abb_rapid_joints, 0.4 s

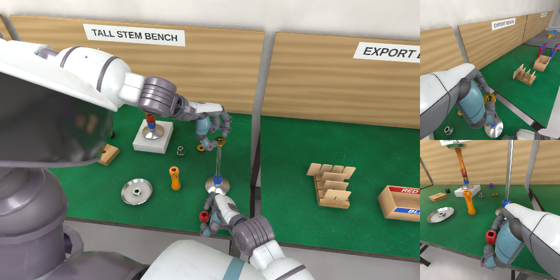R joints 22 43 -36 126 37 -46 44, 464 -31 13, -15 56 -82, 96 27 1, 28, tips 24 25 133, 25 91 135, 9 54 93. L joints 111 47 -101 127 47 -48 91, 606 -24 245, -9 -43 -90, -97 24 -2, 16, tips 25 -32 134, 26 -82 135, 9 -55 79. Torso joints 483. Base. Camera 55 -215 865, 64 26 -73, 39 -92 1
T_ROB_R: MoveAbsJ [22.2,43.3,-36.2,126.5,37.2,-46.1,44.2], vmax, fine, tool0;
T_ROB_R: g_MoveTo 27.7;
T_ROB_R: Set_thumb [24.4,24.6,133.4];
T_ROB_R: Set_index [24.8,91.3,134.6];
T_ROB_R: Set_middle [8.7,54.0,92.5];
T_ROB_L: MoveAbsJ [110.9,47.4,-101.2,126.8,46.5,-47.7,91.2], vmax, fine, tool0;
T_ROB_L: g_MoveTo 16.0;
T_ROB_L: Set_thumb [24.6,-32.0,133.8];
T_ROB_L: Set_index [25.7,-81.5,135.5];
T_ROB_L: Set_middle [8.9,-55.4,78.7];
Set_torso [482.5];
Set_base [0.0,0.0,0.0];

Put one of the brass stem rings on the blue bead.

T_ROB_R: MoveAbsJ [22.2,43.2,-36.2,126.5,37.0,-46.1,44.3], vmax, fine, tool0;
T_ROB_R: g_MoveTo 28.2;
T_ROB_R: Set_thumb [24.4,24.7,133.4];
T_ROB_R: Set_index [24.8,91.4,134.6];
T_ROB_R: Set_middle [8.8,54.1,92.2];
T_ROB_L: MoveAbsJ [109.5,47.4,-101.3,126.4,45.1,-47.3,91.5], vmax, fine, tool0;
T_ROB_L: g_MoveTo 0.9;
T_ROB_L: Set_thumb [24.5,-36.5,131.4];
T_ROB_L: Set_index [26.7,-74.2,132.5];
T_ROB_L: Set_middle [8.8,-55.5,78.8];
Set_base [0.0,-0.1,0.0];
